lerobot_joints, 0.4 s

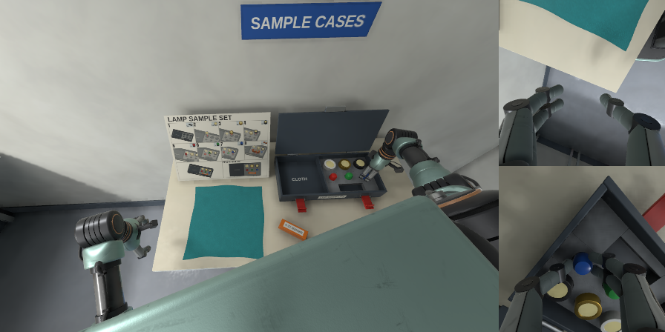R joints 7 50 47 54 -70 -151, 355 -667 51, -1 0 -100, -46 89 0, 23, tips 0 -21 145, 12 18 145, -12 20 147. L joints -12 3 120 3 -99 2, 381 247 126, 15 0 -99, -99 0 -15, 53, tips 0 36 146, 12 -35 146, -12 -35 146. Torso joints 860. Base. Head -20 57. Camera 118 -26 808, 51 -18 -84, -34 -94 0
{"right_j1.pos": 7.3, "right_j2.pos": 50.2, "right_j3.pos": 47.3, "right_j4.pos": 53.8, "right_j5.pos": -70.4, "right_j6.pos": -151.2, "right_grip.pos": 18, "right_thumb_x.pos": 0.0, "right_thumb_y.pos": -21.0, "right_thumb_z.pos": 145.2, "right_index_x.pos": 11.5, "right_index_y.pos": 17.5, "right_index_z.pos": 145.4, "right_middle_x.pos": -11.5, "right_middle_y.pos": 20.1, "right_middle_z.pos": 146.6, "left_j1.pos": -11.7, "left_j2.pos": 3.1, "left_j3.pos": 119.5, "left_j4.pos": 2.9, "left_j5.pos": -98.9, "left_j6.pos": 1.6, "left_grip.pos": 42, "left_thumb_x.pos": 0.0, "left_thumb_y.pos": 35.6, "left_thumb_z.pos": 145.6, "left_index_x.pos": 11.5, "left_index_y.pos": -34.9, "left_index_z.pos": 146.5, "left_middle_x.pos": -11.5, "left_middle_y.pos": -34.9, "left_middle_z.pos": 146.5, "t1.pos": 859.6, "forward.pos": 0.0, "left.pos": 0.0, "turn_left.pos": 0.0, "pan.pos": -20.0, "tilt.pos": 57.2}

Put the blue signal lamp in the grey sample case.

{"right_j1.pos": 7.3, "right_j2.pos": 50.2, "right_j3.pos": 47.3, "right_j4.pos": 53.8, "right_j5.pos": -70.4, "right_j6.pos": -151.2, "right_grip.pos": 30, "right_thumb_x.pos": 0.0, "right_thumb_y.pos": -30.7, "right_thumb_z.pos": 145.3, "right_index_x.pos": 11.5, "right_index_y.pos": 27.5, "right_index_z.pos": 145.5, "right_middle_x.pos": -11.5, "right_middle_y.pos": 29.5, "right_middle_z.pos": 146.6, "left_j1.pos": -11.7, "left_j2.pos": 3.1, "left_j3.pos": 119.5, "left_j4.pos": 2.9, "left_j5.pos": -98.9, "left_j6.pos": 1.6, "left_grip.pos": 43, "left_thumb_x.pos": 0.0, "left_thumb_y.pos": 35.9, "left_thumb_z.pos": 145.7, "left_index_x.pos": 11.5, "left_index_y.pos": -35.3, "left_index_z.pos": 146.5, "left_middle_x.pos": -11.5, "left_middle_y.pos": -35.3, "left_middle_z.pos": 146.5, "t1.pos": 859.6, "forward.pos": -0.1, "left.pos": 0.0, "turn_left.pos": 0.0, "pan.pos": -20.0, "tilt.pos": 57.2}
